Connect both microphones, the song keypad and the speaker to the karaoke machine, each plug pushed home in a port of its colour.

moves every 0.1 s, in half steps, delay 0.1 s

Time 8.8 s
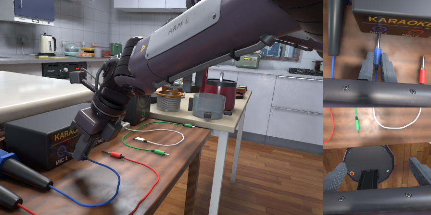C514 R524528417500600500537500593110e612492409 L460565380454587519539500592013e531486298

L485498509
L483498509
L477496510e481494519
L475496510e481492519
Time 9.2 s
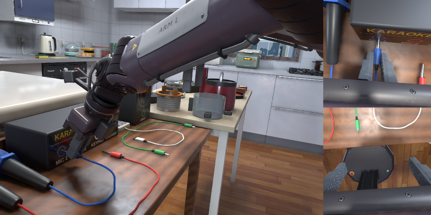C514 R524528417500600500537500593110e612492409 L456565382455587519539501592013e529486301

L469494514502500502500
L469494514
L463492515
L465490516
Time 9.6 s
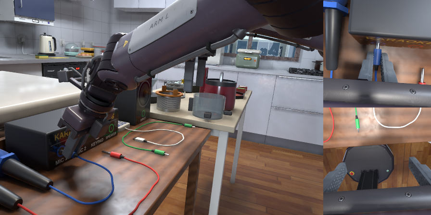C514 R525528417500600500537500593110e612492409 L454565383456588518540501592013e527485305

L467490514
hold
hold
hold
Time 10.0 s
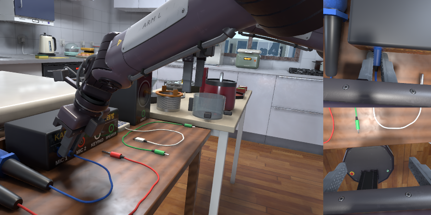C514 R524528417500600500538500593110e612492409 L451565384456588518540501592013e526485306

L496494504
L504498500
L506498498
hold
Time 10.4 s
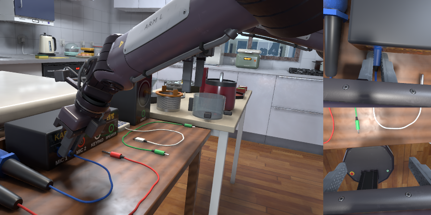C514 R524528417500600500538500593110e612492409 L451565384454587519539500592013e526485305

hold
L504498500500500500522
hold
hold
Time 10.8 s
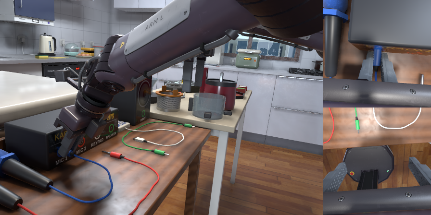C514 R524528417500600500538500593110e612492409 L451565384454587519539500592013e526485305

hold
hold
L502498498
hold
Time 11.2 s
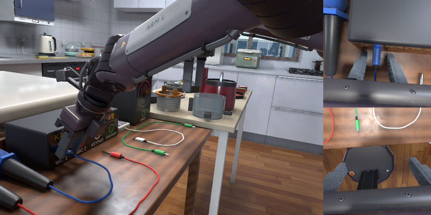C514 R524528417500600500537500593110e612492409 L451565384454587519539500592035e526485305

hold
L508484497
L519468493
L538464497
L560468504
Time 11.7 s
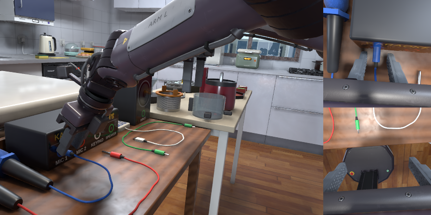C514 R524528417500600500538500593110e612492409 L453562383454587519539500592035e528485302

L577478518
L586490532500502500500
L583500548
L568506559
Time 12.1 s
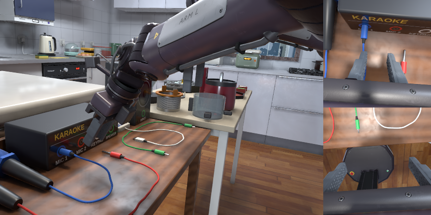C514 R524528417500600500537500593110e612492409 L468557387454587520540500592035e532486297

L544506553
L523506538500502500500
L511502519
L506500506
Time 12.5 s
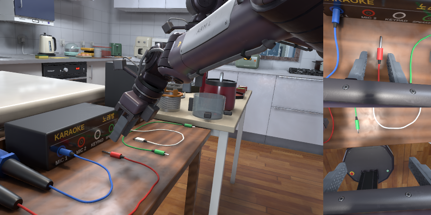C514 R524528417500600500538500593110e612492409 L479558398454587520541500591035e532487304

hold
hold
L496516500500498502492e491498507
L494534502e493498518
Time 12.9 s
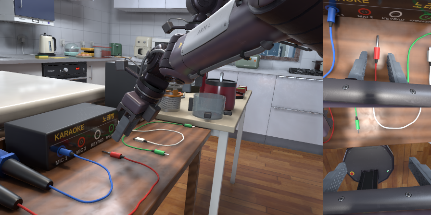C514 R524528417500600500537500593110e612492409 L479559399455587520541500591035e532487305

L492548503500498500500e498500526
L494552506
L498542502
L502524500
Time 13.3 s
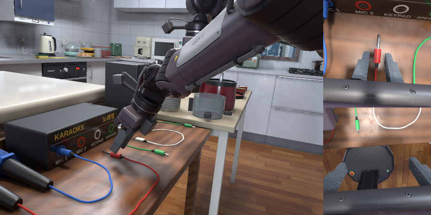C514 R524528417500600500538500593110e612492409 L477569399454587519540501592027e531487310

L502510498
hold
hold
L502498500500498500474
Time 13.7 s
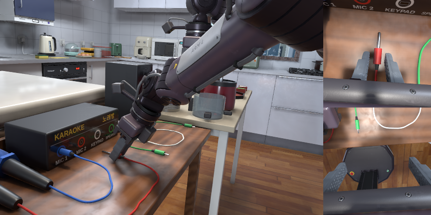C514 R524528417500600500537500593110e612492409 L477572399454587519540500592027e532488311

hold
hold
hold
hold
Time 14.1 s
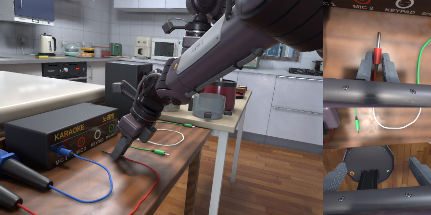C514 R524528417500600500538500593110e612492409 L477572400454587519539500592014e532488312

hold
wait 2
L500482498
L496464496
L477462490
